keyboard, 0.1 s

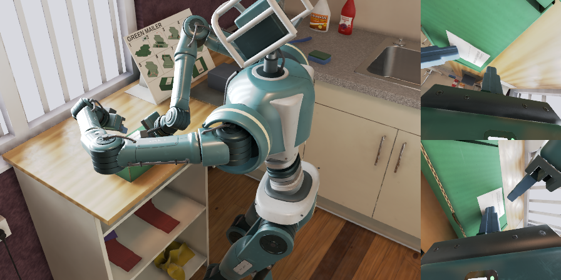R -237 854 1190, -63 65 42, -54 -76 36, 0. L -310 846 1232, 39 74 55, -90 17 41, 0. Base. Camera 1832, -1 59 81, 100 1 0

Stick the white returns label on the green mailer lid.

L> d10 s6
